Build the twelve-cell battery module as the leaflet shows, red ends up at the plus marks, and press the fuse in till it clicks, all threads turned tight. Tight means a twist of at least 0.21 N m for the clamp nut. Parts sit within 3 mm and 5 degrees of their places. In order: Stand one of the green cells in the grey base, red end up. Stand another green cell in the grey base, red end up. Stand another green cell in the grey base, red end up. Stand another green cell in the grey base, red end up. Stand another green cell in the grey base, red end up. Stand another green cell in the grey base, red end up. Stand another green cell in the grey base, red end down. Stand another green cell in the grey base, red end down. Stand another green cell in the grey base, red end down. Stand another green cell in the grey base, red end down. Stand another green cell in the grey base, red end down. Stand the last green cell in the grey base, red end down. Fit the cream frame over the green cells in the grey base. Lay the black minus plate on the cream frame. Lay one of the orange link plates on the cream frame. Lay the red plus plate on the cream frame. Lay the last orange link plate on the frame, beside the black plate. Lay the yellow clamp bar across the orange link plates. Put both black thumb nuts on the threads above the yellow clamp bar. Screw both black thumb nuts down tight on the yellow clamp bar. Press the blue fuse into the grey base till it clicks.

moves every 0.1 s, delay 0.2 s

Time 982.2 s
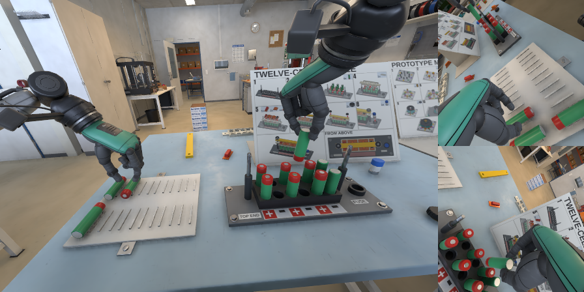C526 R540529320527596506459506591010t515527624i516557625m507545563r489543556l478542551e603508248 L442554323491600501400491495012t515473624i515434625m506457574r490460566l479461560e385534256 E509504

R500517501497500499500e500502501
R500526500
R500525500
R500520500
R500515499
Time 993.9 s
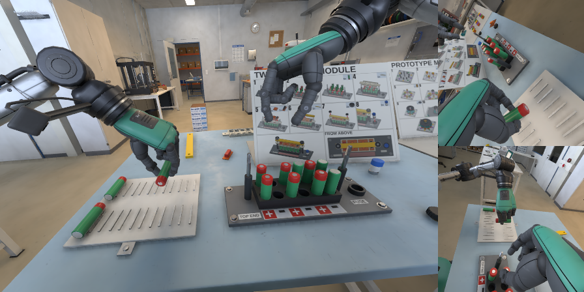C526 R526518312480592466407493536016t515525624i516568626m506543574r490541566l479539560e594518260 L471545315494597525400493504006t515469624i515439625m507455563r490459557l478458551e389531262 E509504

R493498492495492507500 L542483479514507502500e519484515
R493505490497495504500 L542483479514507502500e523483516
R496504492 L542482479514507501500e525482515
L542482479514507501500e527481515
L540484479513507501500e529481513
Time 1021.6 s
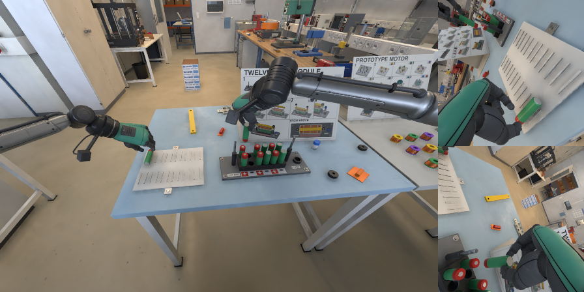C542 R523570352525594522446495584007t517531624i516561626m507545563r490543556l478542551e598527277 L431599355494591541400497492013t515472624i515433626m506457574r490460566l478461559e381540259 E506535

R505502499497505501500
hold
hold
hold
hold
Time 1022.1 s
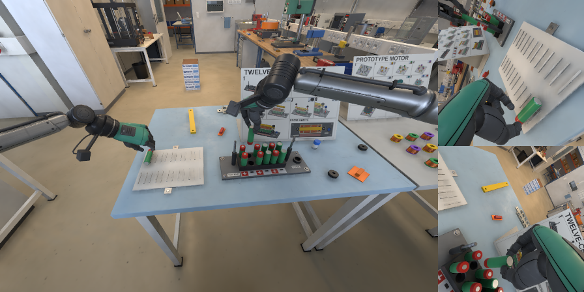C542 R526572351525596512455500589007t517531624i516561626m507545563r490543556l478542551e598527277 L431598355494591541400497492013t515472624i515433626m506457574r490460566l478461559e380540259 E506535

hold
L501499500
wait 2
R501501500 L500500500
R502509500499500500500 L500505499501499500500
R503517500 L500510498
R502525500 L500511498
R500529499 L500510499
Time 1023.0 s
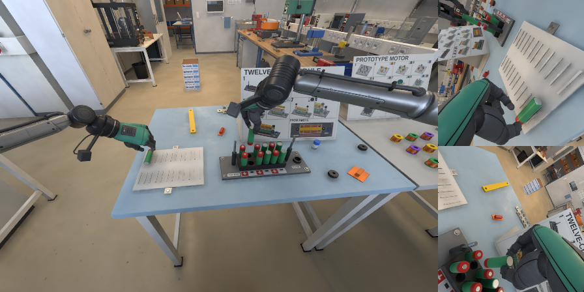C542 R526573351525596512455501589007t517531624i516561626m507545563r490543556l478542551e598528277 L431599355493591541400497491013t515472624i515433626m506457574r490460566l478461559e380540259 E506535

R500525499e500508500 L500510500
R500518500 L500509500
R500513500
R500512499 L500501499
R500511499
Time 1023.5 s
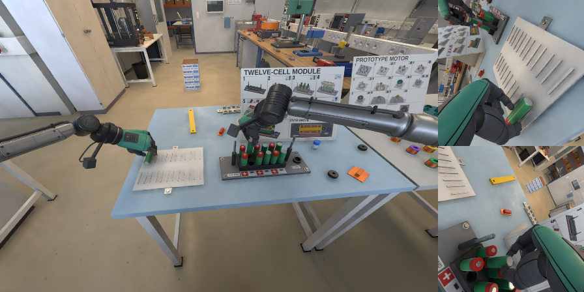C542 R527586351525596512455501589007t517531624i516561626m507545563r490543556l478542551e598533277 L431605355493591542400497491013t515472624i515433626m506457574r490460566l478461559e381542259 E506535

R500510500
R500507500
hold
hold
Rt500512497i501487496 L500500500t500497500i500505500
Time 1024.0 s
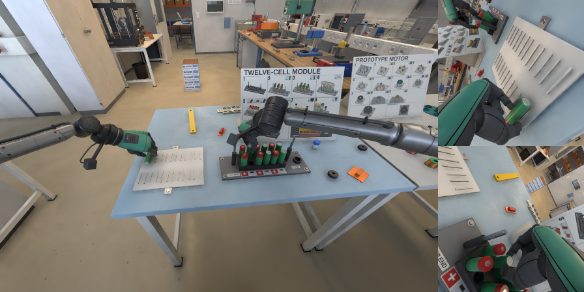C542 R527592351525596512455501589007t517531624i516561626m507545563r490543556l478542551e598536277 L431606355493591542400497491012t515472624i515433626m506457574r490460566l478461559e381542259 E506535

Rt500504499i500496499 Lt500495500i500507500
Rt500499500i500501500 Lt500495500i501507500
Rt501499500i501501500 Lt500499500i500504499
Rt500498500i500502500 Lt501489497i502513496m500500498r500500498l501500499
Rt500498500i500502500 Lt502478492i504522491m500500497r500500497l501500497
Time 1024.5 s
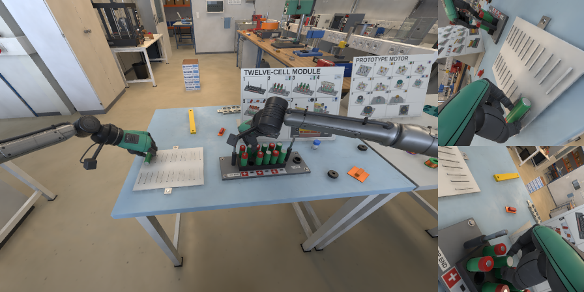C542 R527592351525596512455501589009t516530624i516562626m507545563r490543556l478542551e598536278 L431605355493591542400497491008t515470625i515437627m506457575r490460566l478461559e381542259 E506535

Rt500497500i500503500 Lm500500497
Rt500498500i500503500m500499502r500499502l500499501 Lt501487496i502513496m500500497r500500497
Rt499500500m500499506r500499504l500499504 Lm500500497r500500497l500500498
Rt499500500i499501499l500499503 Lm500500497l500500498
Rm499500506r500499506l501499505 Lm500500497r500500497l500499498
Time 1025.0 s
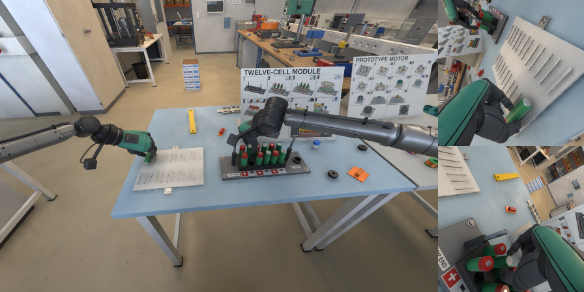C542 R527592351525596512455501589014t516527624i516566626m507544563r490542556l478541551e598536277 L431606355493591542400497491006t515469624i516439626m506456571r490460563l479461557e381542259 E506535

Rm499500503r500500504
Rr500501503l500500503 Lm500500497r500499497l500499498
Rm500500502r500500502l500500502
Rm500500502 Lm500500497r500499498l500499498
R500498500m500500502
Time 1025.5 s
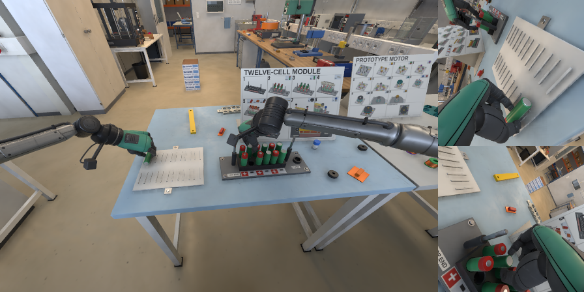C542 R527592351525596512455501589014t515527624i515567625m506543571r490542563l478540557e598536278 L431606355493591542400497491007t515469624i515439626m507456567r490459559l479459553e381542259 E506535

R500488500m500500502r500499501l501500501 Lm500499498r499499498l500499498
R499477499
R495470496502497499500r500499501l501499501
R491469494505492498500t500501500e503485498 Lm500500499r500498499
R488478491507489497500t500506499i500495499m500501499r500500499l500500499
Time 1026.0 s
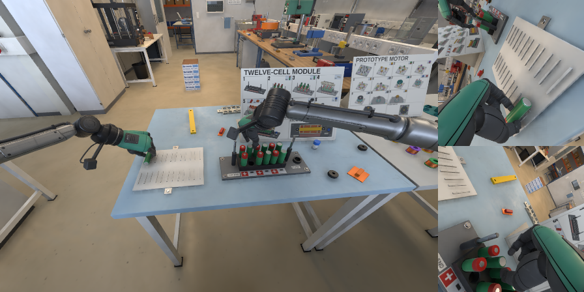C542 R527586351525596512455500589014t515527624i515567625m506543573r490540565l479540559e598534277 L431606355493591542400497491007t515469624i515439626m507455564r490458556l478458551e381542259 E506535

R486488489508487496500t500502500i500499500m500501501r500500501l500501500
R485493488509485496500t500498500r500500501l500500501
R485495488509485496500i500502501m500500501r500500501l500500501 L500498500
R485495488509486497500 L502489499499500501500
R485494488509486497500 L506480499498500500500
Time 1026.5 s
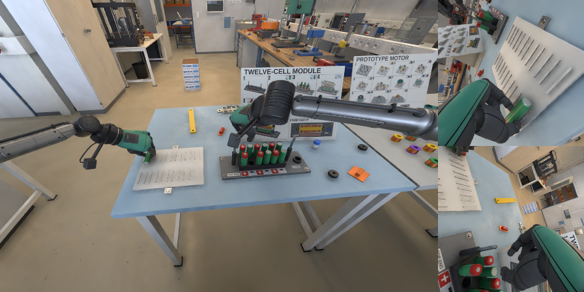C542 R520576346526591532435492576012t515528624i515566625m506544574r490540566l479539560e600530276 L431605354493591542400497491007t515469624i515439626m507455563r490457555l478458550e381542259 E506535

R486494488509485496500 L517475497494499500500t502486496i503514495
R486495488509485496500t500499500i500501500 L529475494489498499500
R486495488509485497500e503497497 L538478493485498499500t502483494i503517493e513494523
R486495489509486497500 L541481493483498499500t502480493i502519493e516494526
R486495489509486496500 L542483493483498499500t503477491i503522491e520495529
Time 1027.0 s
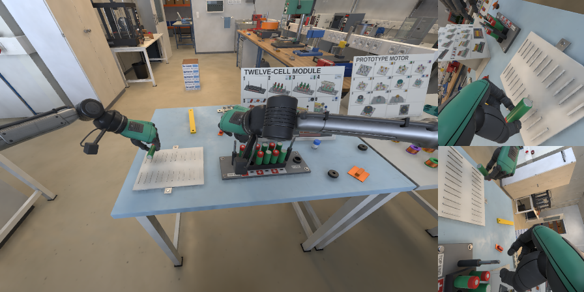C542 R511573341520582553416486553015t515526624i515568626m506544574r490540566l478539560e603530274 L440595352493595530401496490007t515469624i517439626m507455563r490457555l478458550e382540262 E506535

R486495488509485496500 L542484492483498499500t503475490i504524490
R486494489509485497500 L543483492484498499500t503473489i505527488
R487494489509486497500 L543484492484498499500
R486495489509486496500 L542485493483498499500
R486495489509485496500 L542485493483498499500e530495525
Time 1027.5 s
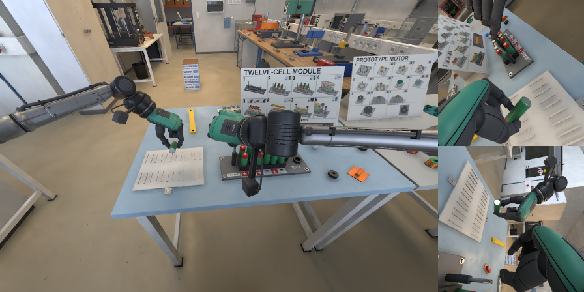C542 R503570335508570571404485525015t515526624i515568626m506544574r490540566l478539560e604529273 L463586347495600499401495487006t516468624i515439625m507455563r490457555l478458550e393538277 E506535

R486495489509485496500 L541485493484497499500e529494521
R487495489509485497500 L537486493486497499500e528496519
R487495490509486497500 L529488494489499499500e523498513
R488497491508487497500 L520493495492499499500e517500510
R489501498506490498500 L511496498496499499500
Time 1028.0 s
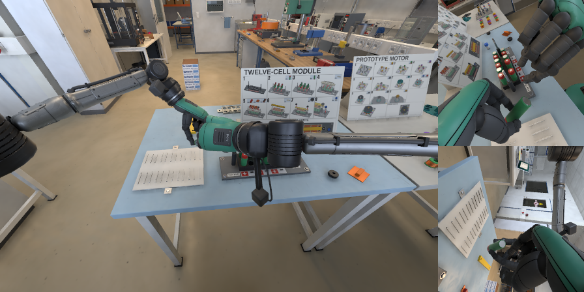C542 R495567330491557582401490496015t515526624i515568626m506544574r490540566l478539560e605528272 L484578342497595470401492485006t516468624i515439625m507455563r490457555l478458550e408535290 E506535

R492507505504494499500 L503499499
R496506505
hold
hold
hold
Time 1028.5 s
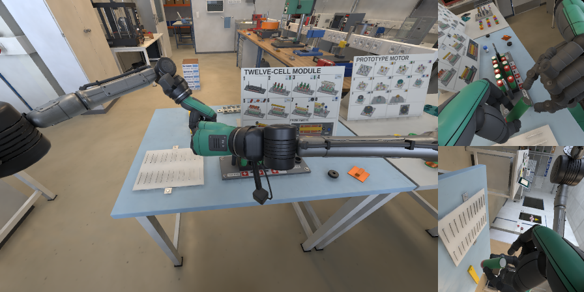C542 R491568330482551584402494483015t515526624i515568626m506544574r490540566l478539560e604529273 L488577341498593464401492485006t516468624i515439625m507455563r490457555l478458550e413535292 E506535

hold
R500501502501500500500
R500503504503499500500
R499505506503499501500
R499506507
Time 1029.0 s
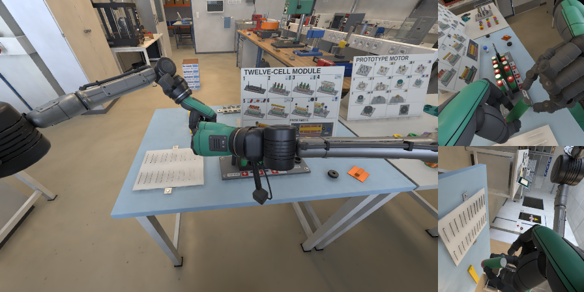C542 R491568331482550585402494483015t515526624i515568626m506544574r490540566l478539560e604529273 L488577341498594465401492485006t516468624i515439625m507455563r490457555l478458550e413535292 E506535

R499506507501500500500
R498505506
R499504504
hold
hold
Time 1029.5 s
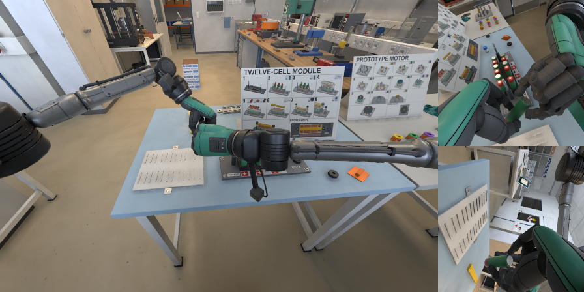C542 R490572334481547586402494482015t515526624i515568626m506544574r490540566l478539560e603533274 L488577341498594465401492485006t516468624i515439625m507455563r490457555l478458550e413535292 E506535

Rt500502501i500497500
Rt500504500i500494500
Rt500505500
Rt500505500i500494500
Rt500504500i500499499
Rt500500499i500497499
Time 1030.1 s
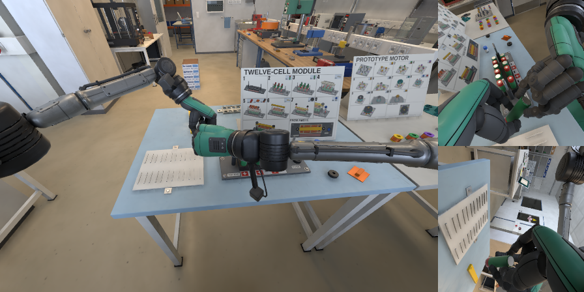C542 R490572334481547586402494482009t515530624i515564626m506544574r490540566l478539560e603533274 L488577341498594465401492485006t516468624i515439625m507455563r490457555l478458550e413535292 E506535

Rt500506498i501490497m500500499r500500499l500500499
Rt501512496i502484495m500500497r500500497l501500497
Rt501517495i503481494
Ri503483494m500500497r500500497
Rt501514496i502486496m500500497r500500497l501500498
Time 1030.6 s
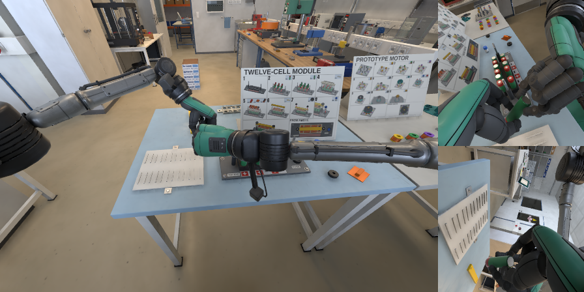C542 R490572334481547586402494482007t515531624i515562625m506544572r490540564l479539558e603533274 L488577341498594465401492485006t516468624i515439625m507455563r490457555l478458550e413535292 E506535

Rt501508498i502491498m500500497l501500498
Rt500507498i501492498m500500497r500500497l500500498
Rm500500497r500500497l500500498 Lt501480493i504521492
Rm500500497l500500498 Lt500493498i501507498
Rm500500497r500501498l500501498 Lt500501500i500499500
Lt500502500
Lt500502500i499499500
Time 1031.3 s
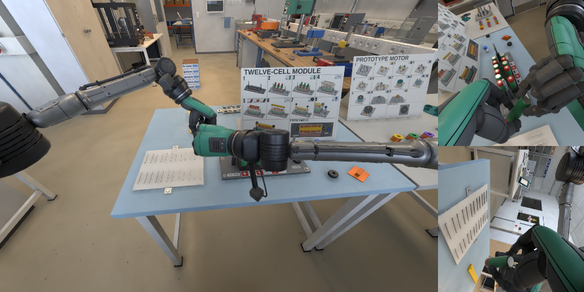C542 R490572334481547586402494482008t515531624i515562626m507544566r490540559l479540554e603533274 L488577341498594465401492485007t516468624i516437626m507455563r490457555l478458550e413535292 E506535

Rt501507498m500501499r500501499l500501499 Lt500502500i500499500
Lt500505500i500495499m500500502r500501501l500501501
Lt500507500i500492499r500501502l501503503
Rr499501499 Lm500501507r500502506l500501504
Lt499503500i500497500m500500506r500501504l501502504
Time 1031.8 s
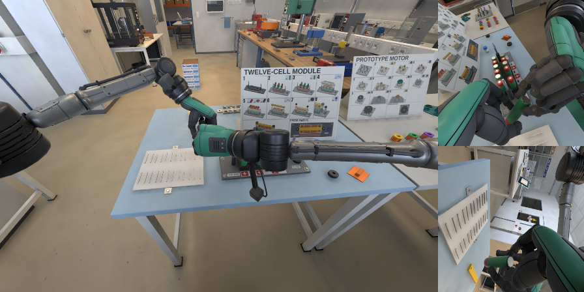C542 R490572334481547586402494482008t516530624i515562626m507545564r490541557l478541552e603533274 L488577341498594465401492485014t516473624i515433625m507455564r490457556l478459551e413535292 E506535

R500498498 L500498500m500500506r500501506l501501505
R503493491499501500500 L499489501501499500500i500501500m500500505r500501505
R508488484497503501500 L497480501502496501500l500499503
R514491482493507502500 L491484493506492502500l500500502
R518496483489511502500t500508498r500501500 L486493484509488502500r500500501
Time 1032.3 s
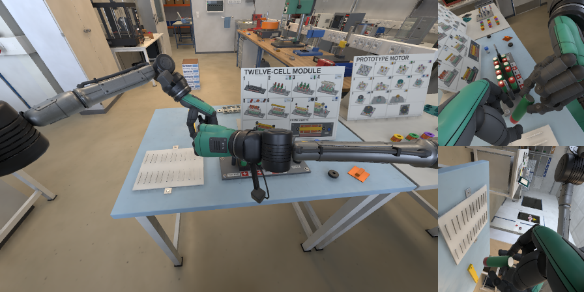C543 R491570332482548586402493483008t516530624i515562626m507545564r489542557l478541552e603533273 L488574342498594465402492483020t515477624i515428625m507456573r490460564l479461558e413535292 E506535

R519499487488512502500t500510498i502489497m500500499r500501499l500500499e510490490 L483499478510485502500r500500501
R519500491488513502500t500512497i502488496e507490492 L483501476510485502500
R519501495487513502500t500514496i502486495e506494493 L483502476510485501500
R519501500487513502500t501515495i502485495e503494495 L484503477510485502500
R519500504487512502500t502517494i503484494 L485502477510486502500
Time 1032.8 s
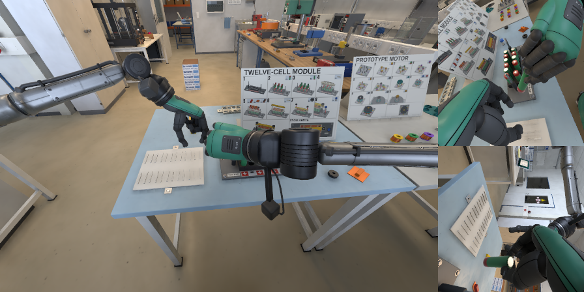C542 R502569325496564576401488506008t515530624i516561626m507545563r490543556l478541551e609528268 L480572333501598482409493459020t515477624i515428625m507456574r490460566l479461559e396531281 E506535

R519500506487513502500 L486502478510487502500
R519500507487513502500 L488502482508489502500
R518500508488513502500t501516495 L492501488505492501500
R519501511488513501500 L497500494
R519502514487513501500
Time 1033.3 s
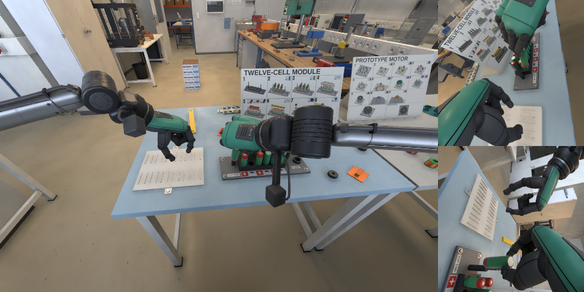C542 R512571327510581558406489532007t515531624i516561625m507545563r490543556l478541551e611526266 L473573323500600500422500437020t515477624i515428625m507456574r490460566l479461559e383531264 E506535

R518501517487512502500 L500500500
R518501519488512502500
R517500521488512502500
R516500521489512502500
R513501518491510502500
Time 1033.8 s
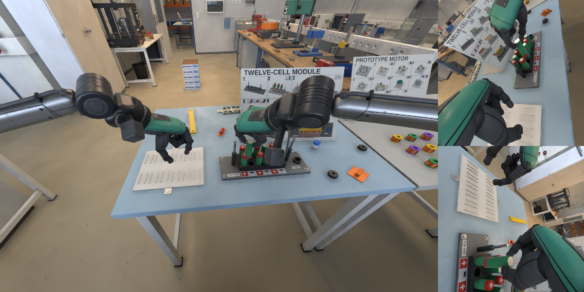C542 R523572335518592534417496555007t515531624i516561625m507545563r490543556l478541551e610524266 L472573322500600500423500436020t515477624i515428625m507456574r490460566l479461559e382531262 E506535

R509501514494506501500e493496506
R505500508497503500500
hold
hold
hold
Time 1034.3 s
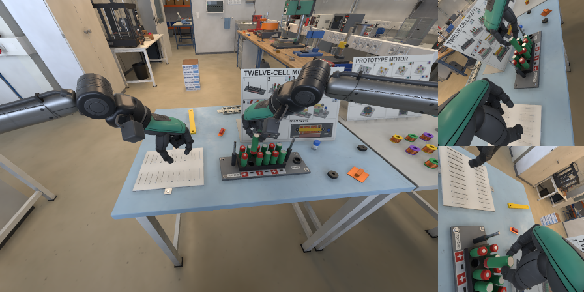C542 R528573342519596519424502565007t515531624i516561625m507545563r490543556l478541551e607523269 L472573322500600500423500436020t515477624i515428625m507456574r490460566l479461559e382531262 E506535

R499503500503500499500
R499508500505501499500
R499519499504500499500
R500528500
R499528500501500500500
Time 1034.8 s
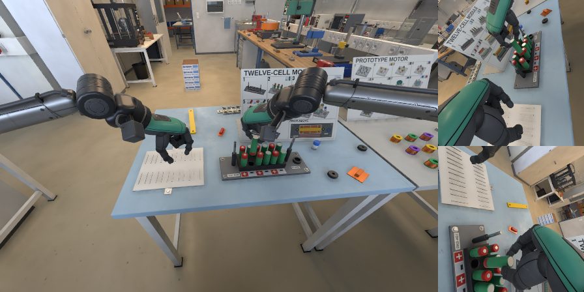C542 R528576342521595523425500566007t515531624i516561625m507545563r490543556l478541551e608524269 L472573322500600500423500436020t515477624i515428625m507456574r490460566l479461559e382531262 E506535

R499523500
R500517499t502516495
R500513499
R500512500e500502501
R500512500t502512497i502488496
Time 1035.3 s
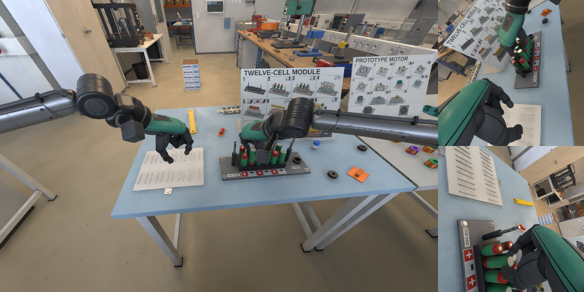C542 R527588342521595525425500566007t515531624i516561625m507545563r490543556l478541551e608530270 L472573322500600500423500436020t515477624i515428625m507456574r490460566l479461559e382531262 E506535

R500507500t501504499i501496499
Rt500499500i500501500
Rt500499500
Rt500498500i500502500
Rt500498500i500502500
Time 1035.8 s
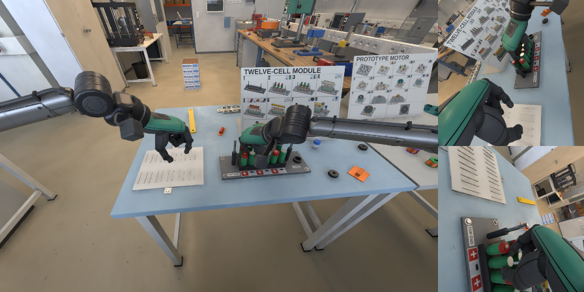C543 R527592341521595525425500566010t515530624i516563626m507545563r490543556l478541551e607530270 L472573322500600500423500436020t515477624i515428625m507456574r490460566l479461559e382531262 E506535

R500500500
hold
hold
hold
R500491499i499501500m500499503r500499502l500500501
R500482499m500499506r500499504l500499503
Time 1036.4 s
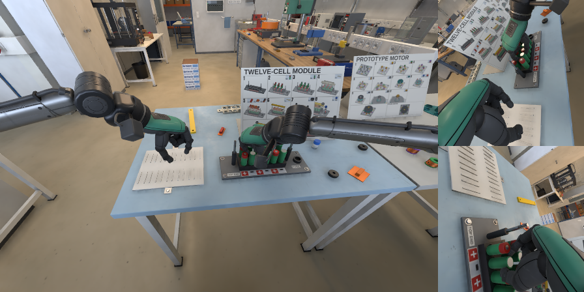C542 R527592342521595525425499566013t515527624i516565626m507545563r490543556l478541551e607530270 L472573322500600500423500436020t515477624i515428625m507456574r490460566l479461559e382531262 E506535

R500476496
R499475491m500498505r500499506l501498505
R498480482m500498504l501500503
R497488473r500499505l500501503
R498494474m499500502r500500502l501500502e507493491
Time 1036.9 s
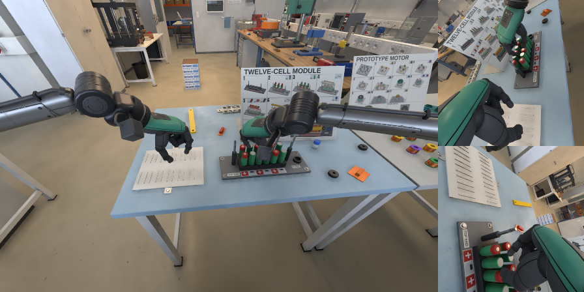C542 R527583340521595525425499566013t515527624i515566626m507543569r490541561l478540555e609527268 L472573322500600500423500436020t515477624i515428625m507456574r490460566l479461559e382531262 E506535

R499498481r500500502l500500502e504495494
R499500490m500501502
Rl500500501
hold
Rm500501501
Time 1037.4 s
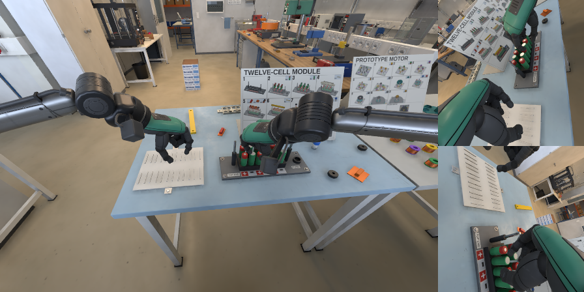C542 R526580329521595525425499566012t515527624i515566626m506542572r490540566l478540558e612525265 L472573322500600500423500436020t515477624i515428625m507456574r490460566l479461559e382531262 E506535

Rl501499501
B499502498
R500500500 B498507495
B498512492
B497517489
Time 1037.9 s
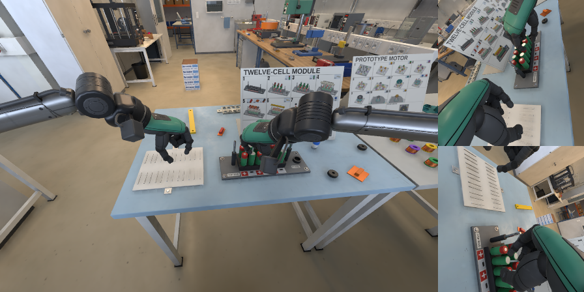C542 R526580329521595525425499566013t515527624i515566626m507543574r490540566l479539560e611525265 L472573322500600500423500436020t515477624i515428625m507456574r490460566l479461559e381531261 E506535

B495522487
B494526484
B493530480
B492535477
B492539475
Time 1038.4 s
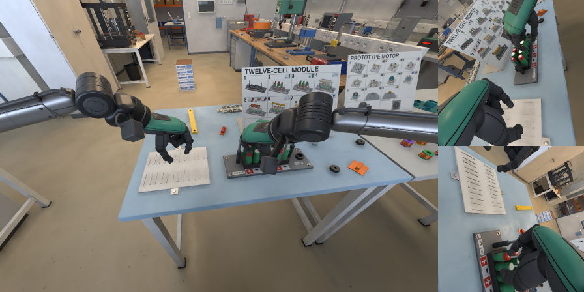C542 R526580329521595525425499566013t515527624i515566626m507543574r490540566l479539560e613525266 L472573322500600500423500436020t515477624i515428625m507456574r490460566l479461559e383531261 E506535

B492542474
B491545472
B490548469
B489551467
B489553467
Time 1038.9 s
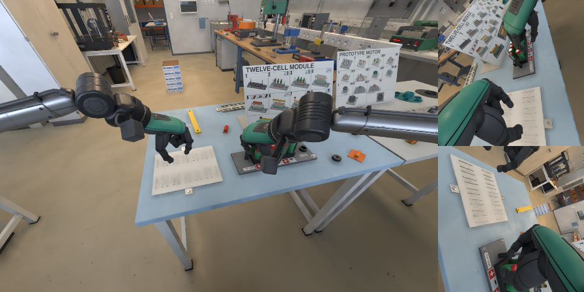C542 R526580329521595525425499566013t515527624i515566626m507543574r490540566l479539560e614525266 L472573322500600500423500436020t515477624i515428625m507456574r490460566l479461559e384531261 E506535

B489554466
B489555465
L500500501 B489556464
B489556464
B488556465
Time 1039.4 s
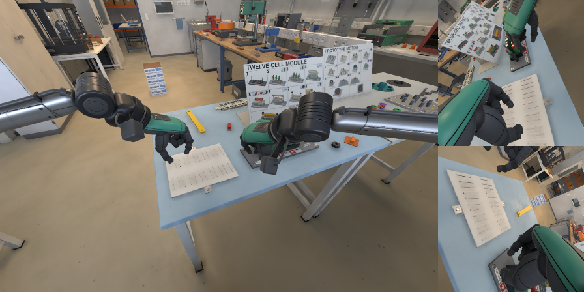C542 R526580329521595525425499566013t515527624i515566626m507543574r490540566l479539560e614525267 L472573322500600500423500436020t515477624i515428625m507456574r490460566l479461559e384531261 E506535

B488555466
B489553466
B490552467
B490550468
B490547470
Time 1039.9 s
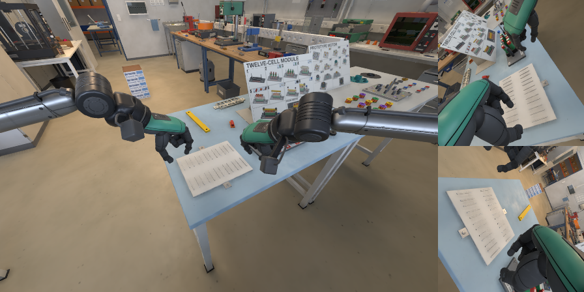C542 R526580329521595525425499566013t515527624i515566626m507543574r490540566l479539560e614525267 L472573322500600500423500436020t515477624i515428625m507456574r490460566l479461559e384531261 E506535

B491544472
B492541474
B492537476
B492533479
B494529482
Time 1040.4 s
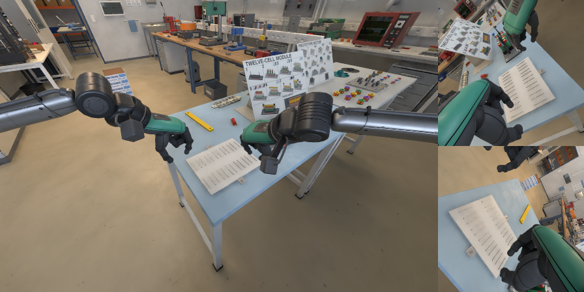C542 R526580329521595525425499566013t515527624i515566626m507543574r490540566l479539560e614525266 L472573322500600500423500436020t515477624i515428625m507456574r490460566l479461559e384531261 E506535

B495525484
B495520487
B496515490
B498510494
B499506497
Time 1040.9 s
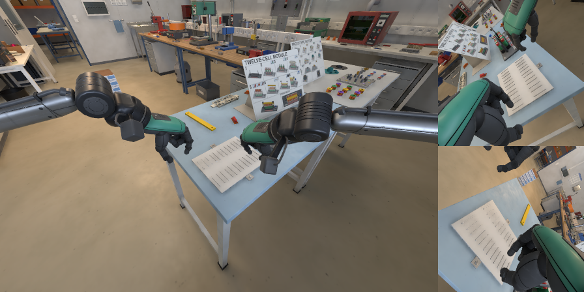C542 R526580329521595525425500566013t515527624i515566626m507543574r490540566l479539560e613525265 L472573322500600500423500436020t515477624i515428625m507456574r490460566l479461559e383531261 E506535

hold
B500503498
B501506496
B501509494
B501511493
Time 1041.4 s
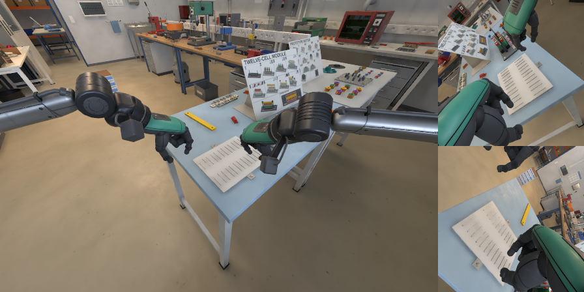C542 R526580329521595525425499566013t515527624i515566626m507543574r490540566l479539560e611525265 L472573322500600500423500436020t515477624i515428625m507456574r490460566l479461559e381531261 E506535

B501515491
B502518489
B502521487
B502523486
B503526484
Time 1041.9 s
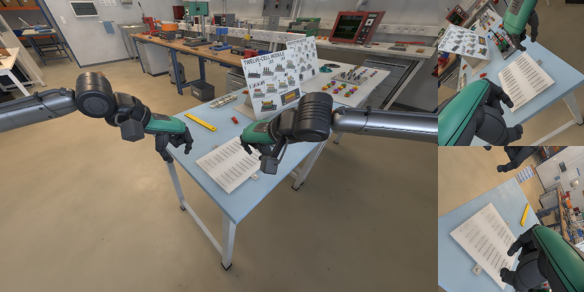C542 R526580329521595525425499566013t515527624i515566626m507543574r490540566l479539560e612525265 L472573322500600500423500436020t515477624i515428625m507456574r490460566l479461559e382531261 E506535

B503529482
B503532480
B504535478
B504538477
B504540475
